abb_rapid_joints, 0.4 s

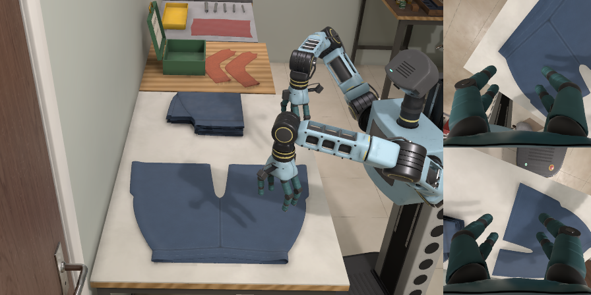R joints 153 47 -119 112 -46 95 140, 364 -180 1003, 0 0 -100, -11 99 0, 73, tips 19 -47 133, 19 43 134, -19 43 134, -19 -42 134. L joints 136 22 -129 63 -46 96 -31, 541 194 1003, 0 0 -100, 51 -86 0, 71, tips 19 47 133, 19 -41 134, -19 -41 134, -19 41 134. Torso joints 509. Base. Camera 966 1231 1914, -20 -80 -56, -97 22 3
T_ROB_R: MoveAbsJ [153.4,46.5,-119.4,111.8,-45.7,95.2,139.7], vmax, fine, tool0;
T_ROB_R: g_MoveTo 72.9;
T_ROB_R: Set_thumb [18.6,-46.6,132.6];
T_ROB_R: Set_index [18.6,42.5,133.8];
T_ROB_R: Set_middle [-18.6,42.5,133.8];
T_ROB_R: Set_ring [-18.6,-42.5,133.8];
T_ROB_L: MoveAbsJ [136.0,22.1,-128.6,63.2,-46.0,95.9,-30.7], vmax, fine, tool0;
T_ROB_L: g_MoveTo 71.5;
T_ROB_L: Set_thumb [18.6,46.6,133.2];
T_ROB_L: Set_index [18.6,-41.1,134.1];
T_ROB_L: Set_middle [-18.6,-41.1,134.1];
T_ROB_L: Set_ring [-18.6,40.8,134.1];
Set_torso [509.3];
Set_base [0.0,0.0,0.0];

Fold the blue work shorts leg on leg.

T_ROB_R: MoveAbsJ [153.9,52.1,-117.9,123.9,-46.3,92.4,143.4], vmax, fine, tool0;
T_ROB_R: g_MoveTo 83.6;
T_ROB_R: Set_thumb [18.6,-49.6,131.6];
T_ROB_R: Set_index [18.6,49.9,131.2];
T_ROB_R: Set_middle [-18.6,49.9,131.2];
T_ROB_R: Set_ring [-18.6,-49.9,131.2];
T_ROB_L: MoveAbsJ [133.2,28.8,-126.7,72.1,-51.5,91.3,-11.1], vmax, fine, tool0;
T_ROB_L: g_MoveTo 80.8;
T_ROB_L: Set_thumb [18.6,49.2,131.2];
T_ROB_L: Set_index [18.6,-45.7,131.6];
T_ROB_L: Set_middle [-18.6,-45.7,131.6];
T_ROB_L: Set_ring [-18.6,45.4,131.6];
